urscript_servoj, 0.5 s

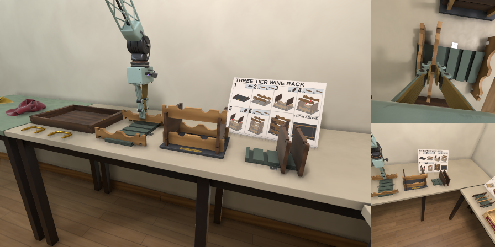R joints -1 59 82 0 38 90, 942 18 79, 1 0 -100, -100 -2 -1, 11. Torso joints 235. Base. Camera 80 -531 377, 89 32 -33, 34 -94 1
servoj([-0.0192, 1.0331, 1.4352, 0.0000, 0.6647, 1.5744])
rq_move(240)
set_torso([0.235])
set_base([0.000, 0.000, 0.0000])

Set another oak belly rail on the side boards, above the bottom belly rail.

servoj([0.0206, 0.9143, 1.4275, 0.0008, 0.7992, 1.5340])
rq_move(255)
set_base([0.000, 0.000, -0.0002])
